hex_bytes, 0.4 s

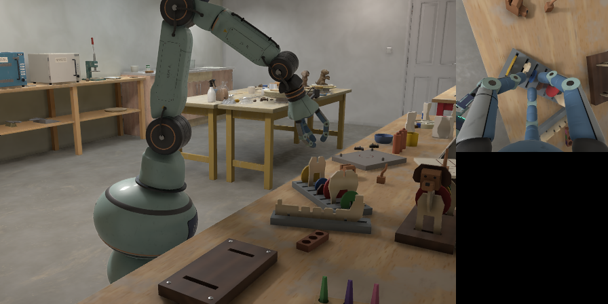R 270 282 1324, 43 89 13, 27 0 -96, 24, tips 0 -20 147, 17 10 147, -17 10 147. Base. Camera 452, 0 23 97, 100 0 0

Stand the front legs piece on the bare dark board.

7677DBA30800800800D49800800800800800800800800800800800800
